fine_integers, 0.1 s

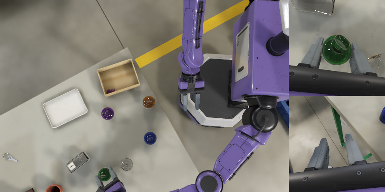R 295 206 106, -14 81 -58, 99 17 0, 36. L 630 513 29, 46 -55 -69, -77 -64 0, 54. Camera 470 323 1265, 1 -12 -99, -100 -8 -1
29522,20606,10633,-14813,-17568,-7702,3557,62952,51261,2900,23766,-11037,10060,5392

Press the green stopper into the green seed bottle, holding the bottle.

29550,20597,10648,-14751,-17597,-7658,3557,62967,51274,2881,23765,-11037,10062,7192
